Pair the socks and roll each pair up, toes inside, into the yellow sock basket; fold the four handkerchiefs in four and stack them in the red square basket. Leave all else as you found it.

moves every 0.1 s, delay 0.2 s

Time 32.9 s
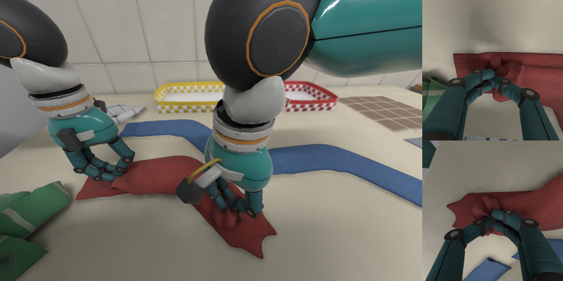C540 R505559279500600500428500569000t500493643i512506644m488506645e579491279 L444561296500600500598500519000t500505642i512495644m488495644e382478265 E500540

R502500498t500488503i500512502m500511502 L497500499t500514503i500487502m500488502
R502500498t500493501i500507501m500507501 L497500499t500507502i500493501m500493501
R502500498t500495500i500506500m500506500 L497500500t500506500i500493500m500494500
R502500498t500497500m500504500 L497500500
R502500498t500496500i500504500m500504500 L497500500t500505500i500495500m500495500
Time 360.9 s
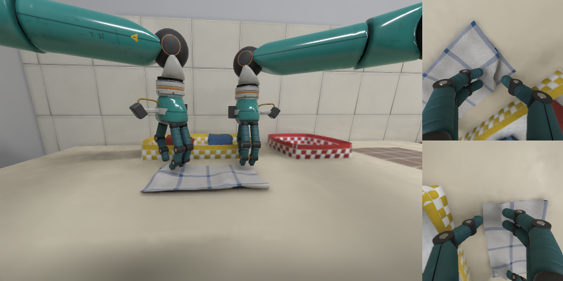C512 R522528340499600493500493400033t500474646i512525647m488524647e586470304 L474529333494600505426492567032t500524645i512476646m488476646e410466300 E497512

R509480497500511501500t500497500i500502500m500503500 L500506502499500499500t500501501i500501501m500501501
R509480497500511501500t500497500i500503500m500503500 L500507501499500499500t500496499i500503499m500503499
R509480497501510501500 L500507500499500499500t500501501i500500501m500500501
R509482497501509501500 L500507500499500499500
R506488499500506501500
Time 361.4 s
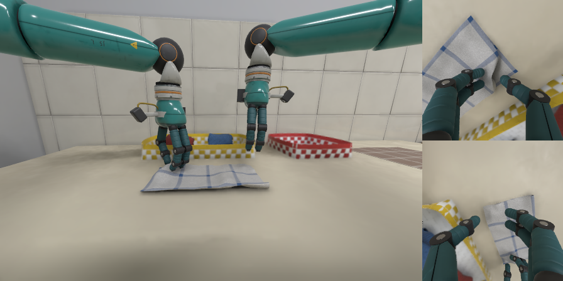C512 R527514341495600495482494402043t500469646i512529647m488530647e593461304 L474528336499600500426499568026t500521645i512479646m488479646e410465301 E497512

R502496500 L499502500
hold
hold
hold
Lt500495500i500506500m500506500
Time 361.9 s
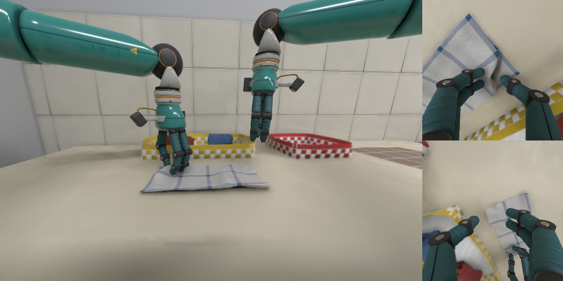C512 R529509340494600496473495404046t500468646i512531647m488531647e596458302 L474530336499600500426500568026t500522646i512479647m488478647e410466301 E497512

hold
Lt500495500i500506500m500506500
Lt500495500i500506500m500506500
Lt500495500i500506500m500506500
Lt500495500i500506500m500506500
Lt500495500i500506500m500506500
